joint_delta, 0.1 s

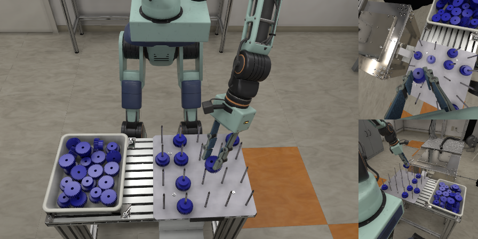R joints -59 51 -40 111 25 20 66, 520 141 182, 30 -24 -92, -82 -57 -12, 33. Torso joints 346. Base. Camera 958 -6 871, -64 6 -76, 5 100 4

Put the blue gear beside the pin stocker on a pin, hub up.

R371630409384459581612491 B500500500
